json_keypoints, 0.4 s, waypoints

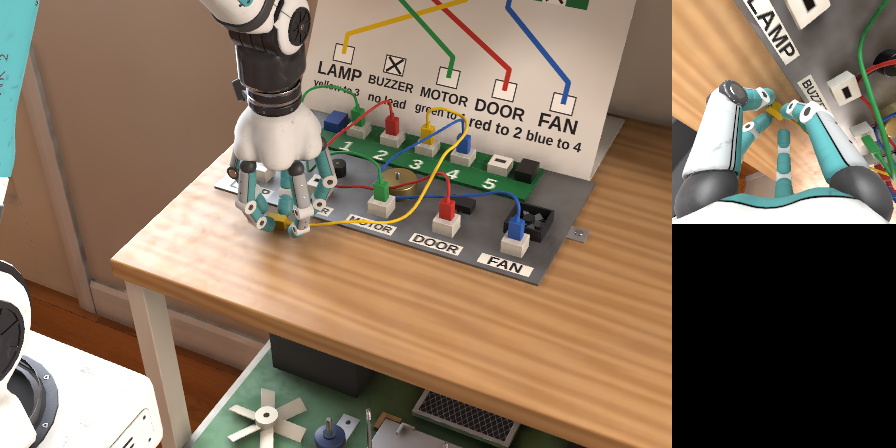R 543 1 843, 0 1 -100, 1 -100 -1, 44, tips 0 -30 147, 6 -2 146, 15 21 147, -20 27 147, -23 -7 147. Base. Camera -264 -532 1583, 68 39 -62, 47 -88 -4
{"arm": {"points": [543.2, -0.2, 963.3, 542.2, 33.2, 843.6, 543.0, -31.1, 842.9], "thumb": [0.0, -30.3, 146.5], "index": [6.4, -2.0, 145.5], "middle": [15.2, 21.3, 146.9], "ring": [-20.1, 27.3, 146.8], "little": [-23.2, -7.5, 146.6]}, "base": [0.0, 0.0, 0.000]}

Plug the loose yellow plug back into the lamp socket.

{"arm": {"points": [532.6, -3.0, 967.1, 531.5, 30.4, 847.5, 532.3, -33.8, 846.8], "thumb": [0.0, -30.1, 146.5], "index": [6.0, -1.9, 145.3], "middle": [15.3, 21.7, 147.2], "ring": [-20.4, 27.5, 146.5], "little": [-23.3, -7.4, 146.5]}, "base": [0.1, 0.0, 0.000]}
